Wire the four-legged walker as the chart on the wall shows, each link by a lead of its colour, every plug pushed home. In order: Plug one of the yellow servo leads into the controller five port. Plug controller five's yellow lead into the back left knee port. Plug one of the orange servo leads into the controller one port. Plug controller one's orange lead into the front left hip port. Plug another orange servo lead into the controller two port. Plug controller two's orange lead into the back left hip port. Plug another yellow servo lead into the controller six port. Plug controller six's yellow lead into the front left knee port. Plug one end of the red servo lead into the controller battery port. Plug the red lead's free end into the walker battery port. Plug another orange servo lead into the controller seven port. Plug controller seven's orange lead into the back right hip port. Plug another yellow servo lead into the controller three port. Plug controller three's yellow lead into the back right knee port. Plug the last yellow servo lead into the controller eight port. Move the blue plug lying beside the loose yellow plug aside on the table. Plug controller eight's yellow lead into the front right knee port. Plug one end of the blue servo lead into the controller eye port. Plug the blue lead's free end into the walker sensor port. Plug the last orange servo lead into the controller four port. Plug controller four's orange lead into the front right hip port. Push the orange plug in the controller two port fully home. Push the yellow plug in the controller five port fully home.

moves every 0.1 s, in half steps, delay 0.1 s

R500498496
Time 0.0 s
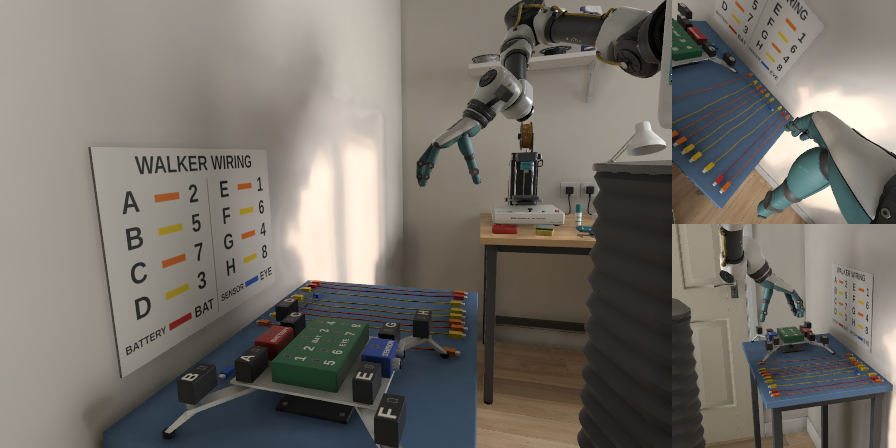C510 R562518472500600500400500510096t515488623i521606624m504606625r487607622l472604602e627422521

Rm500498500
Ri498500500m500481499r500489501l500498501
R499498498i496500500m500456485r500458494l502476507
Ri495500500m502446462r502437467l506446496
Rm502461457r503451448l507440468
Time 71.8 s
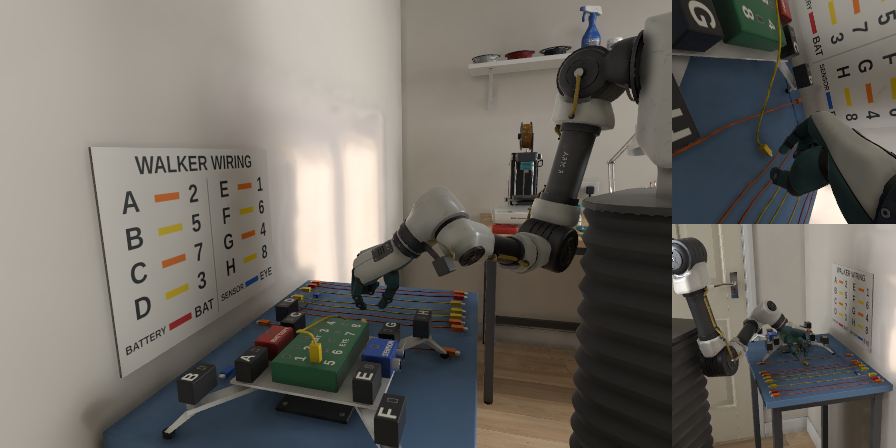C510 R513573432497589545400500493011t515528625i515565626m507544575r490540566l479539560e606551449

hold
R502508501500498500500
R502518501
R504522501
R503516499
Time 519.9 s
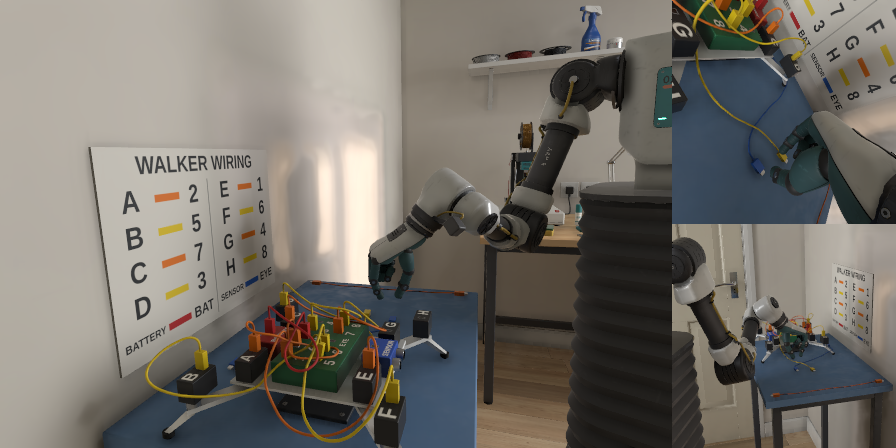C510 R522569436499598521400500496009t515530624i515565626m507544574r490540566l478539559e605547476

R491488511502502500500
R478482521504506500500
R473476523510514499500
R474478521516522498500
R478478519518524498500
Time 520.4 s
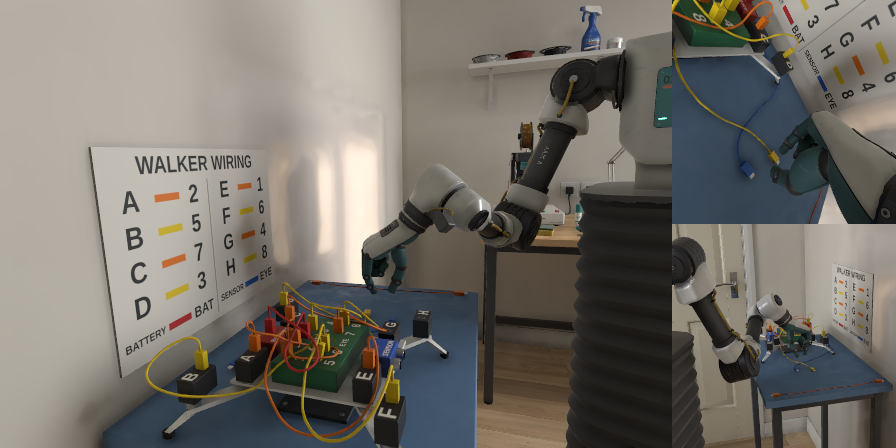C510 R519567439501597524400501500009t515530624i515565626m507544574r490540566l478539559e601545476

R478486517518524498500
R478498519518524500500
R478512519518524500500
R488520514512516499500
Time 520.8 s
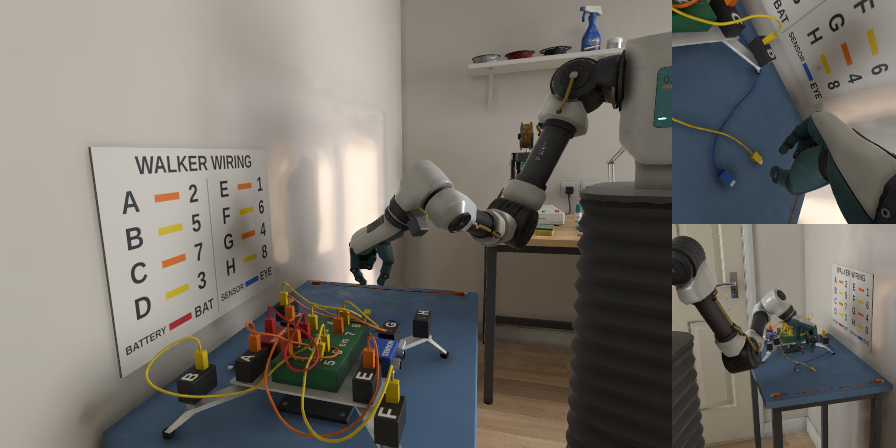C510 R513565444508593536402501520009t515530624i515565626m507544574r490540566l478539559e595541467

R495520507506508499500
R500512502
hold
hold
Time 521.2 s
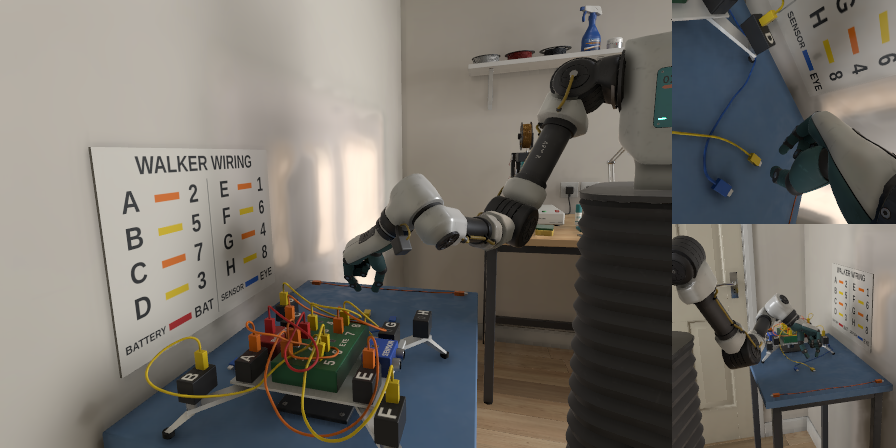C510 R512569445511591539403501525009t515530624i515564626m507544574r490540566l478539559e594541466

R504520502500498502500
R504544502500496502500
R504554502
R502542500
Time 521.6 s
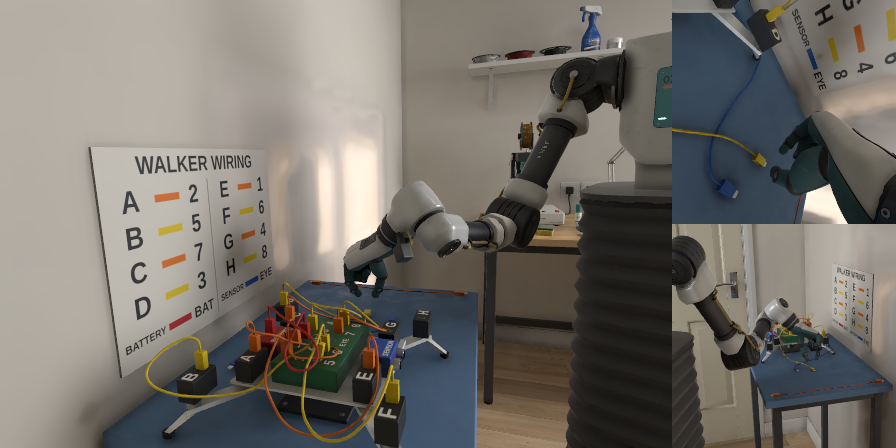C510 R512575446510591540403500524009t515530624i515564626m507544574r490540566l478539559e596542466

R502530500
R502520500
R502508502
hold
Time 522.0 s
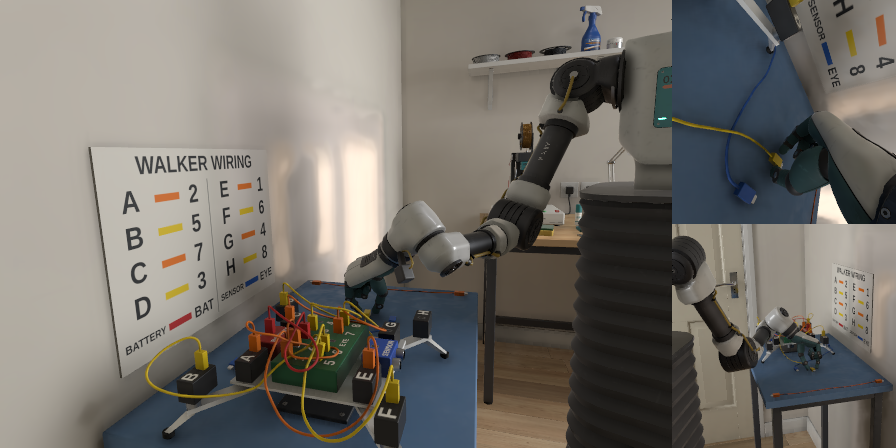C510 R512581446510591540403500524009t515530624i515564626m507544574r490540566l478539559e597543466

hold
Rt500505500i501494500
hold
Rt500505500i501494500
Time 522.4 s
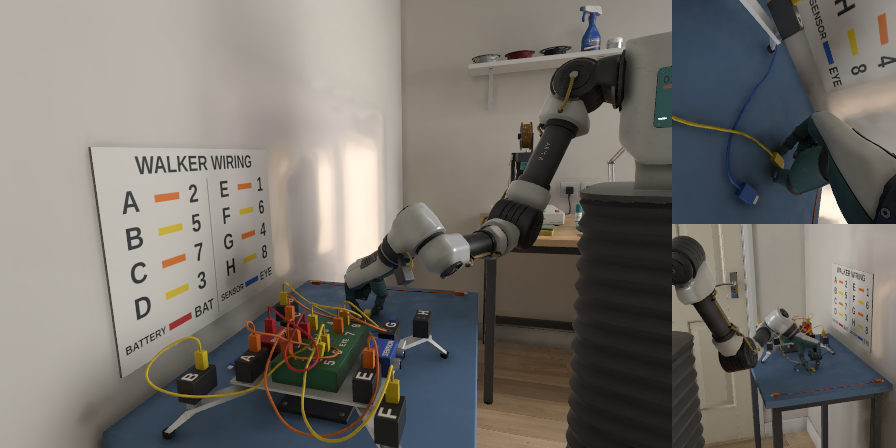C510 R512581446509591540403500524004t515533624i516561626m507544574r490540566l478539559e597543466

Rt500504500i501493500
Rt500501500i500497499
Rt500505498i501493497m500500499r500500499
R504500500t501509497i502490496m500500497r500500497l501500497
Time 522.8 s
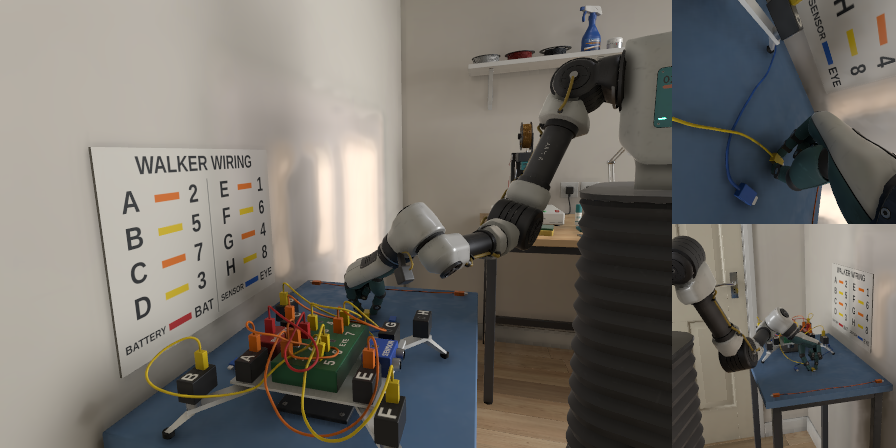C510 R512581446509591540403500524002t515534625i516559626m507544574r490540566l478539559e597543466

Rt501508497i501492497
Rt501507498i501493498m500500497r500500497
Rt501507498i501492498m500500497r500500497l500500498
Rt501508497m500500497l500500498
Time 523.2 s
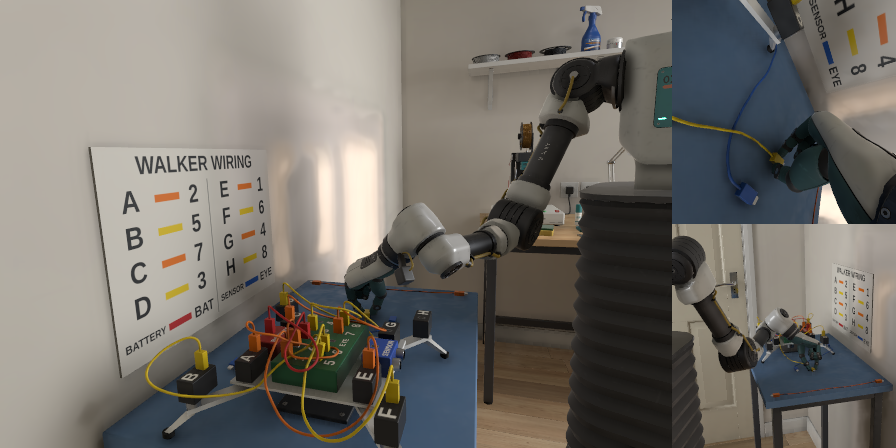C510 R512581446509591540403500524001t515535624i516558626m507544571r490540562l479539556e597543466

Rm500500497r500500497l500501498
Rt501508498m500500497l501501498
Rm500500497r500501497l500501498
R504498500
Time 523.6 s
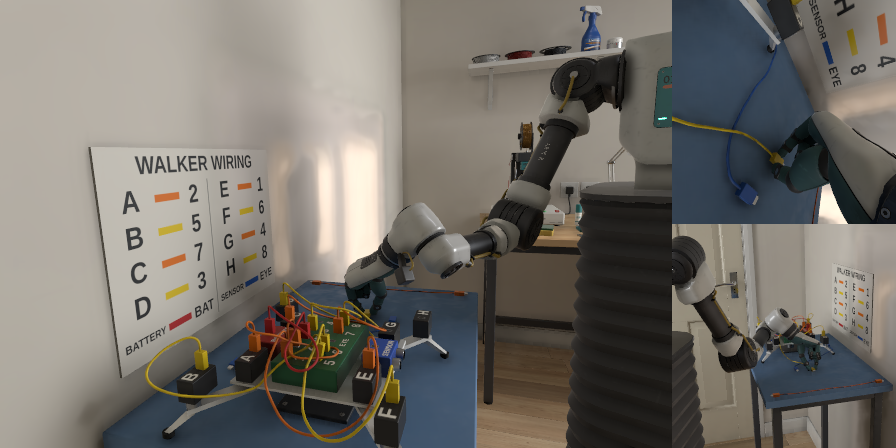C510 R512581446509591540403500524001t515535624i516558626m507544567r490540559l479540553e597543466

R504496502498498500500m500500497l500501498
R506496501500492500500i502491497r500501499
R508496503500486500500t500507498i501492497m500501498
R508496501500474500500t501506498i501493497m500501500r499502500
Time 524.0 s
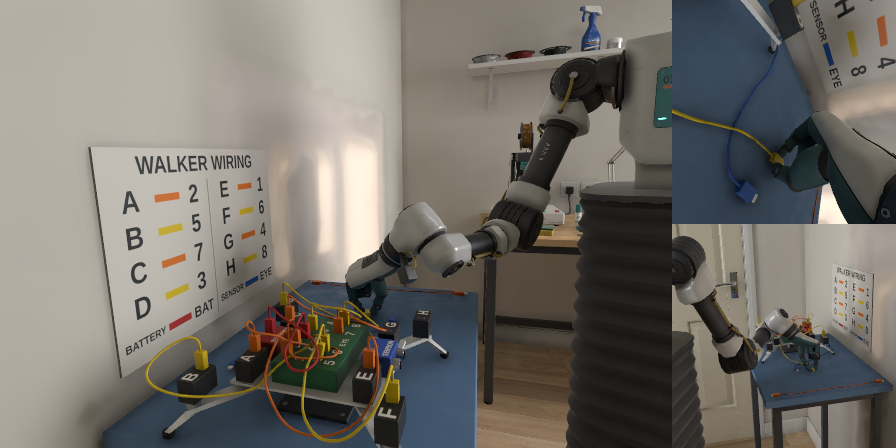C510 R512581446508591540402500520001t515535624i516558626m507544564r490541557l479542551e598543467

R508496503500466500500t501505498i501495498l500500501
R508496501500466500500t501504499i501496499m500499502r500500502l500499502
R508496501500472500500m499499503
R506496499498476502500r500499502l501499502
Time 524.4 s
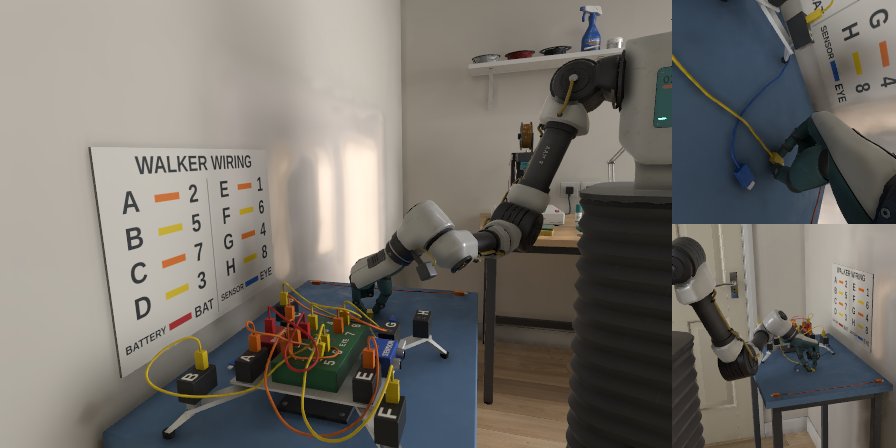C510 R513581446499591541400500499002t516534624i516559626m507544565r490542558l478541553e601545474

R504498502498474502500m500500502
R506498501500470500500
R508496503500464500500
R508496503500470500500
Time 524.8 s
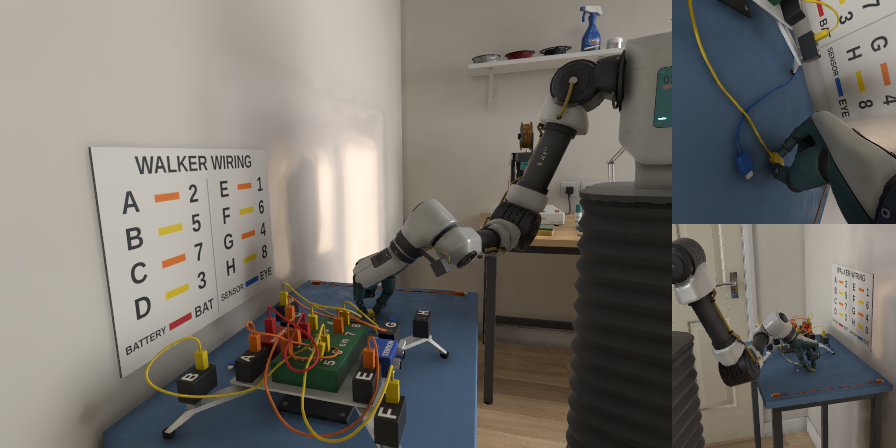C510 R514581446491591540402499479002t516534624i516559626m507544567r490541560l479540554e604546481

R506496503500478500500
R504496500500488500500
R504498500
hold
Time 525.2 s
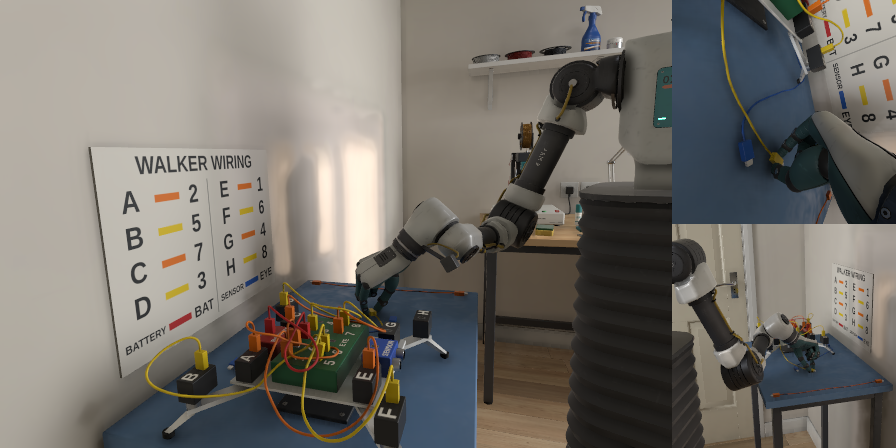C510 R514581447486591538406499466002t516534624i516559626m507544567r490541560l479540554e605546487

hold
hold
Rt500502499i500498499
Rt500499500i500499500
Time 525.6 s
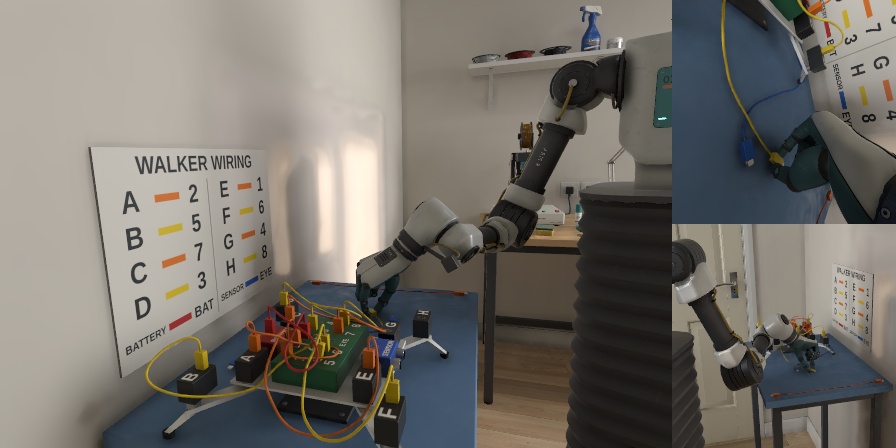C510 R515581447486591538406499466002t516534624i516559626m507544567r490541560l479540554e605546488

Rt500498500i500502500
Rt500496500i500504500
Rt500496500i499505500
hold
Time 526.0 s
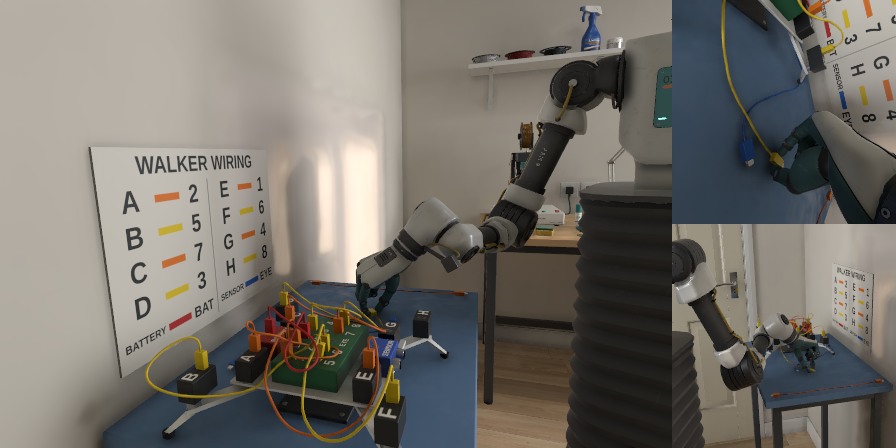C510 R515581447486591538406499466007t515531624i516561626m507544568r490541560l479540554e605546488

Rt500499500
Ri500501500m500500502r500500502l500500502
Ri500501500
hold
R502490500
R502480500
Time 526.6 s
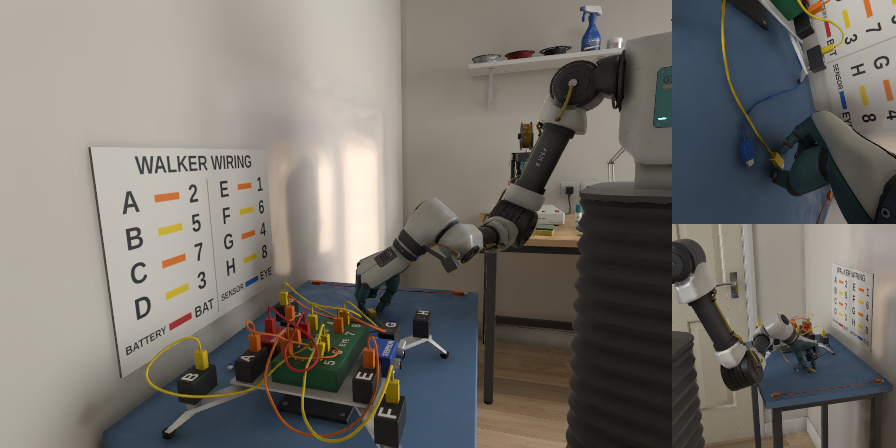C510 R515580447486591538406499466010t515529624i515565626m507544569r490541562l479540556e605546488

R500458500m500500502r500499501l500499501
R500434500r500500502l500500502
R500432498m499500502r500500502l500500502
R502460500m499500502r500500502
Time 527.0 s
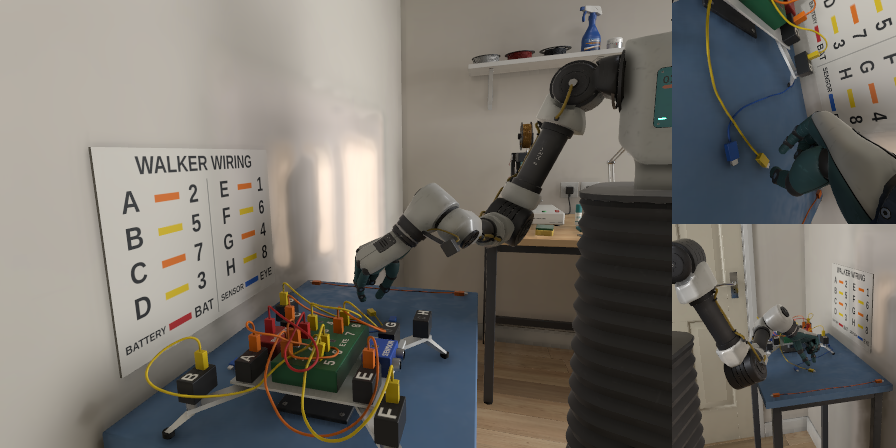C510 R514570447485591538406499466010t515529624i515565626m507544571r490541563l478540558e602544489

Rm500500502l500500501
Rm500500502r500500502
Rr500499501
R502496498i500499500m500500501r500499501l501499501
R505488487504502502500
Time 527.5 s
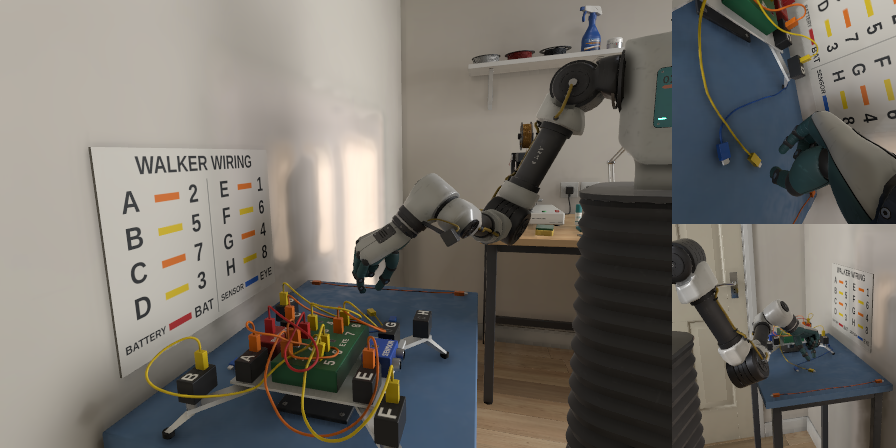C510 R514569447486591538406499466010t515529624i515565626m506544574r490540566l478540559e601544489

R506480479510502503500
R505480477519504504500
R504486481529504507500
R506492483533506508500
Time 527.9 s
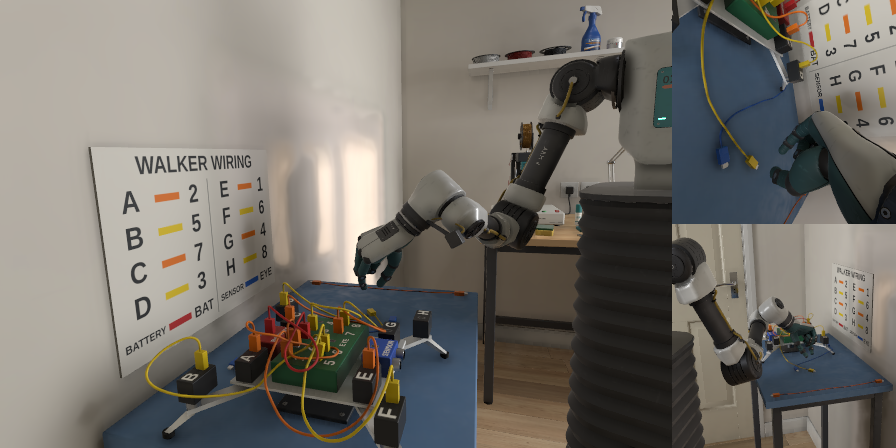C510 R515566444485587546405501468010t515529624i515564626m506544574r490540566l479539559e602546481

R508496483535506510500
R508504485534506512500
R507514487532504512500
R505520491521502510500
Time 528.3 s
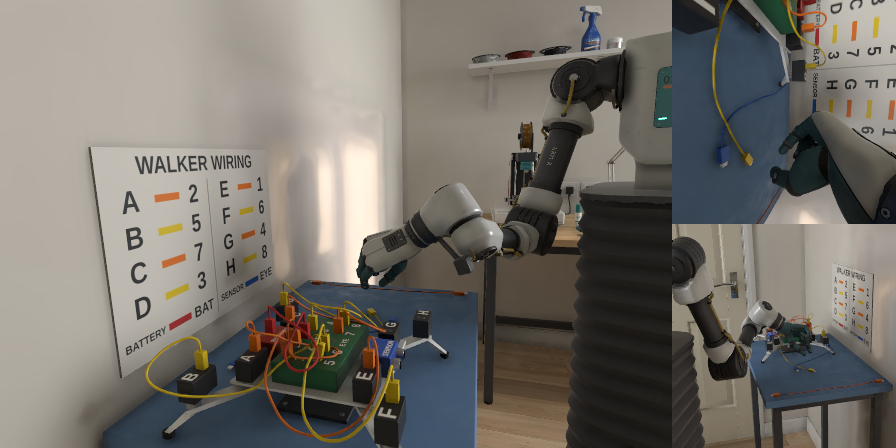C510 R516567441481571568404501472010t515529624i515564626m506544574r490540566l479539559e607547465

R503522496511500505500
R504514500
hold
hold
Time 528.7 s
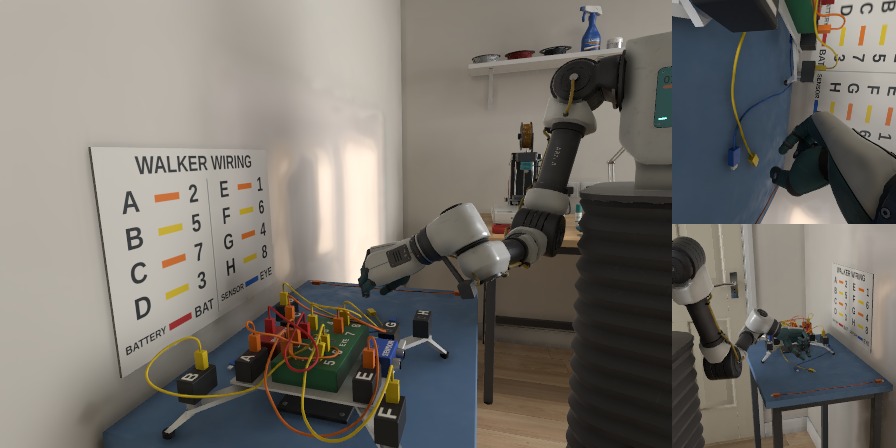C510 R516570441480567571404500472010t515529624i515564626m506544574r490540566l479539559e609547464

R502496500
hold
R499510506500502502500
R496534517502502502500
R497550523
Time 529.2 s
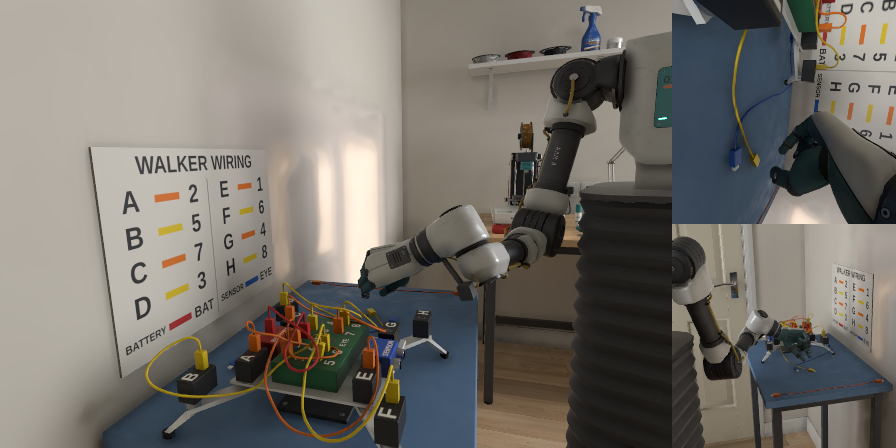C510 R515573442480567572404500473010t515529624i515564626m506544574r490540566l479539559e609547465

R498546518
R499534512500502500500
R499522506
R500512504
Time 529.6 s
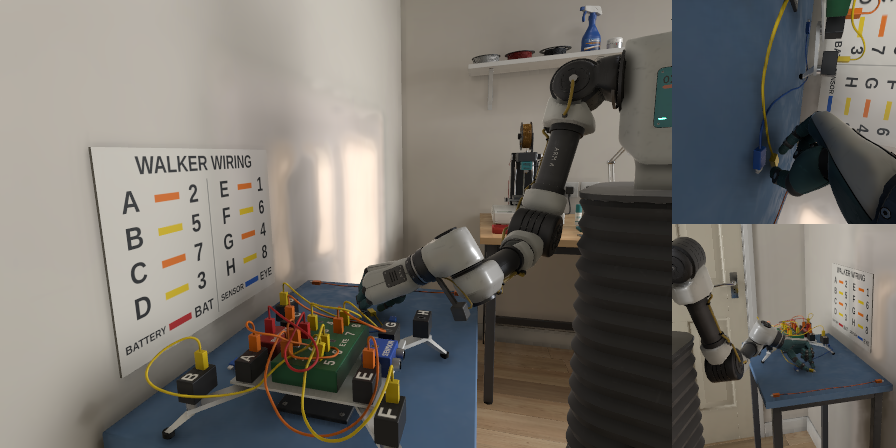C510 R515581445481566573403500474010t515529624i515564626m506544574r490540566l479539559e609548467

hold
hold
Rt500505500i500494500
hold
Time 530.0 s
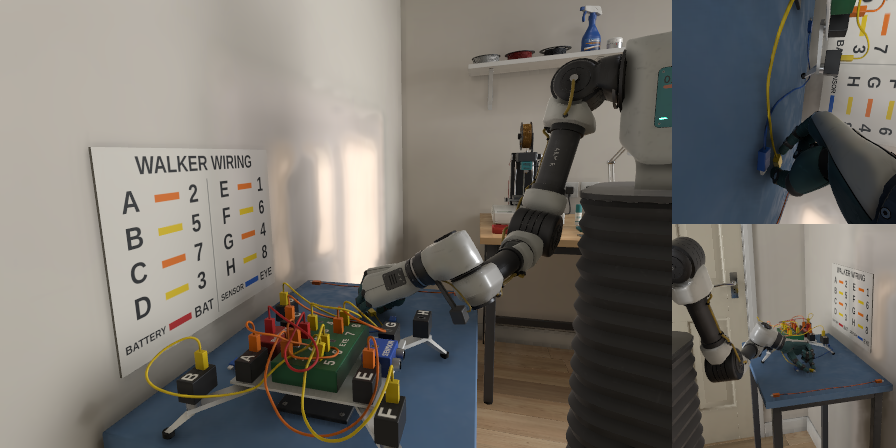C510 R515582445480566572403500474009t515530624i515563626m506544574r490540566l479539559e609548467

Ri501493500
R504502502500500500500t500504500i501491499
R504502502t500504500i501491499
Rt500500499i501494499
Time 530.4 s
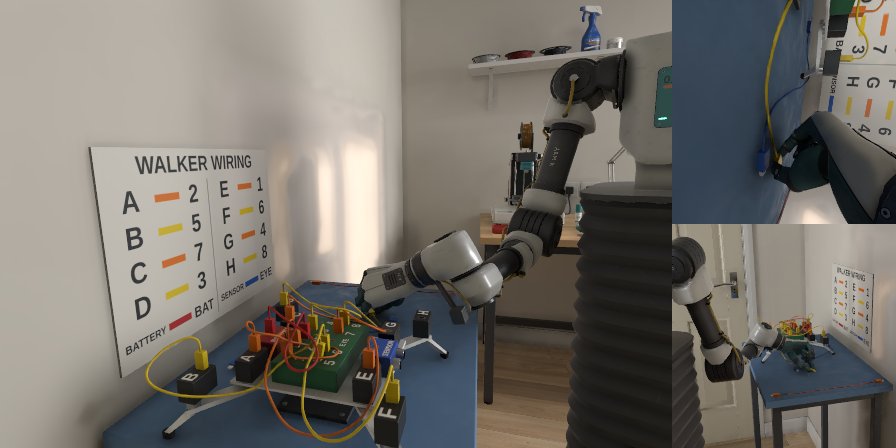C510 R514581445480566572403499474002t515534625i515560627m506544574r490540566l479539559e609548467

Rt501506498i502489496m500500499r500500499l500500499
Rt502512496i503483494m500500497r500500497l500500497
Rt502516495i504481493l501500497
Ri503482493m500500497r500500497
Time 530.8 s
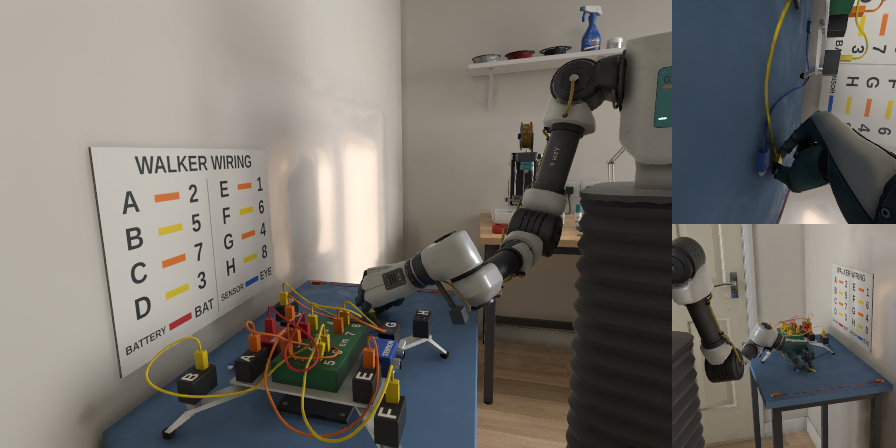C510 R514581445480566572403499474001t515535624i516558626m506544572r490540564l479539557e609548467

Ri503481493m500500497r500500497l501501498
Rm500500497r500500497l500500498
Rm500500497r500500497l500500498
Rm500500497r500500497l500500498
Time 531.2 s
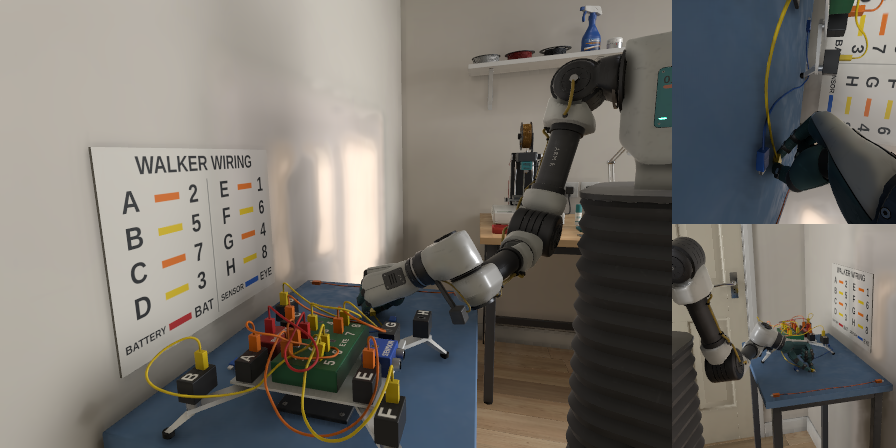C510 R514581446480566573403499474001t515535624i517557627m506544568r490540561l479539555e609548467

R504496500
R504484500t502516495m500500497r500501498l500501498
R506458503494502499500
R507426511484506502500t502511497i501487495m500501498
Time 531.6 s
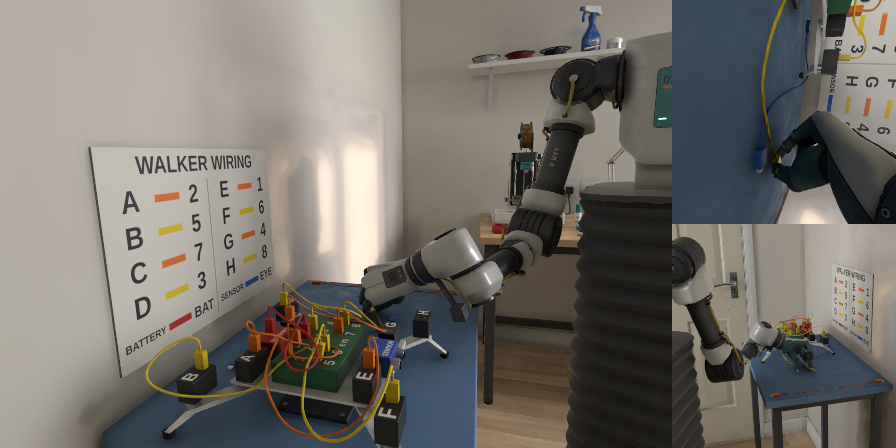C510 R515580446480566572403500474001t515535624i518557627m506544565r490540558l479540552e609548467

R511404521474510503500t502507498i500491497r499501499l500501499
R515402526468512502500t502508498r499502499
R517402528466514502500t502510497i500490497
R517408528466514502500t502512496i501488496
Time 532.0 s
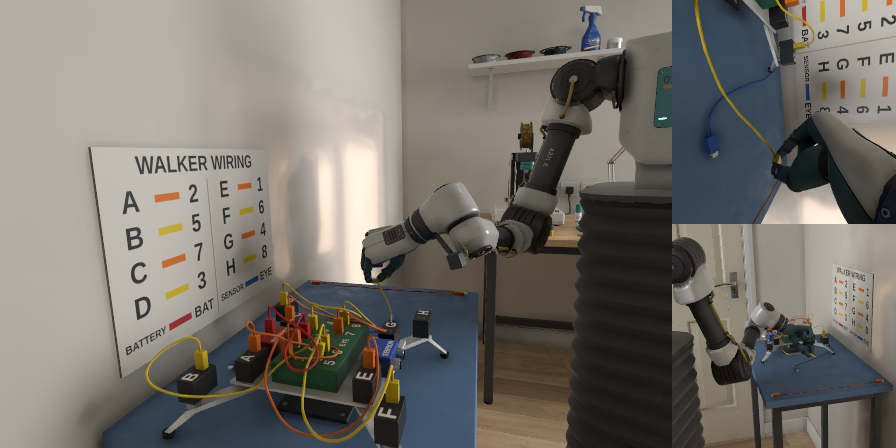C510 R517561450484580558402493482002t515534625i516557626m506545563r490542557l478541551e605547477

R519412522464514502500t502513496i502486495r500501499
R522416512464514502500t502515495i503485494
R522422495464514502500t502516495i503483494m500500499
R519428476466514502500t502517494i503483493
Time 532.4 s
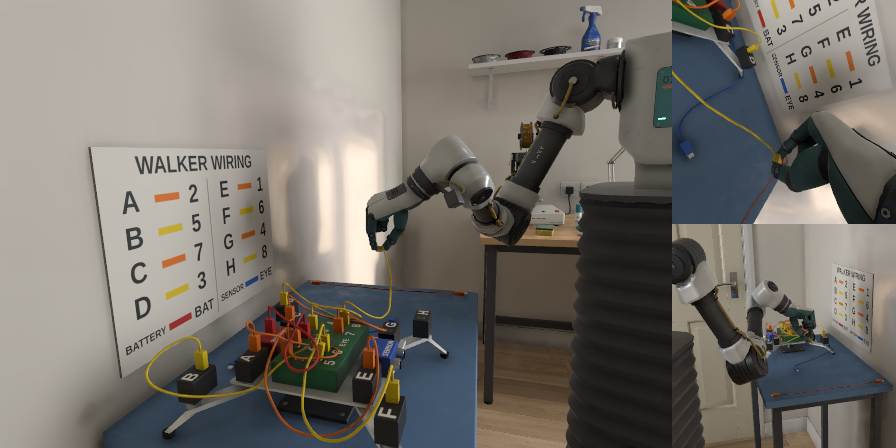C510 R521545452487592537401488494001t516535624i516557626m506545563r490543556l478541551e598543486

R517442458466516504500
R515456444464516504500t502511497i502487496l500501500
R514472436464514504500t501507498i501492498
R514482432464514504500i501491497m500500501l500500501
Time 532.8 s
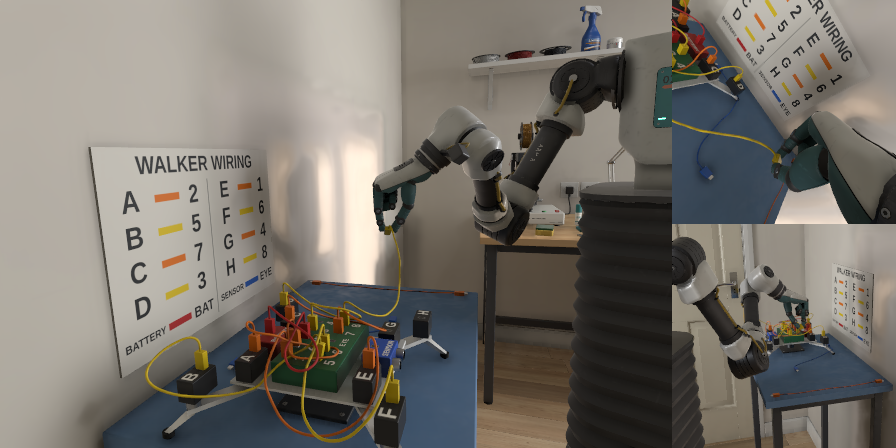C510 R524536443487598518401485506002t516534624i516557626m506545563r490543556l478542551e596543480

R514494430466516504500t501508498r500500501
R512500430466516504500
R511508428466516504500
R509512426464516504500
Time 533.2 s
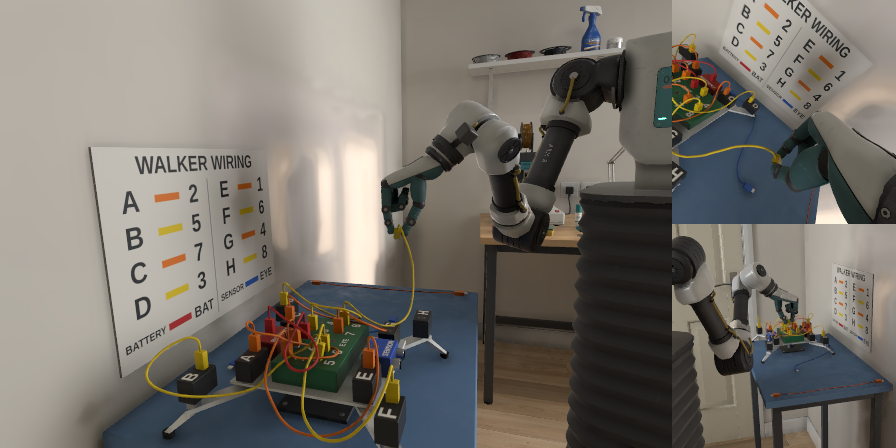C510 R526536426484598493403486522002t516534625i516557626m507545563r490543557l478542552e603545463

R511518424464516504500
R511524422466516506500
R512532418466516506500
R512540416466516504500
